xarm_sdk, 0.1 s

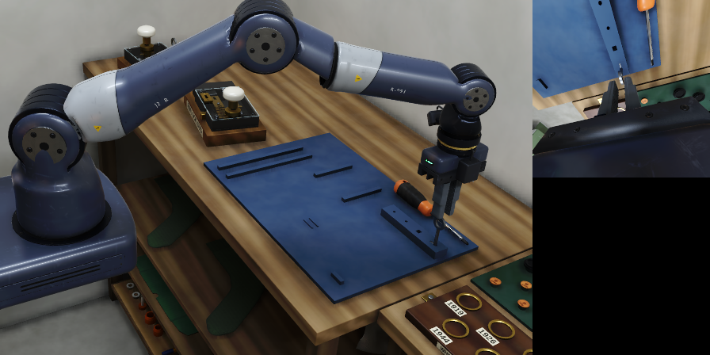R 643 -305 103, 0 -4 -100, 100 2 0, 14. Base. Camera -147 -972 755, 45 72 -53, 87 -50 7
arm.set_servo_cartesian([642.6, -304.9, 102.7, 180.0, 2.3, 90.9])
arm.set_gripper_position(105)
base.move(0.0, 0.0, 0.0)

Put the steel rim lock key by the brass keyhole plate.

arm.set_servo_cartesian([643.0, -304.1, 102.7, 180.0, 2.3, 90.9])
base.move(-0.2, 0.1, 0.0)
